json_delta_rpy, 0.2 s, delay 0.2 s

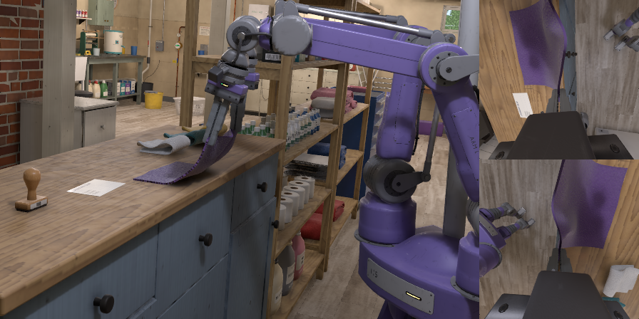R 365 -312 1151, 2 -3 -100, 71 -70 4, 3. L 495 -178 1146, 18 -18 -97, -69 68 -26, 3. Camera 1070 1073 1381, -45 -87 -20, -89 45 8

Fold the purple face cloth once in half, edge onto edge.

{"right": {"position": {"x": 15.7, "y": -15.3, "z": -11.9}, "rotation": {"roll": 3.7, "pitch": 3.7, "yaw": 0.1}, "grip": 0.00}, "left": {"position": {"x": 14.6, "y": -14.9, "z": -11.5}, "rotation": {"roll": 1.4, "pitch": -0.4, "yaw": 0.0}, "grip": 0.00}}
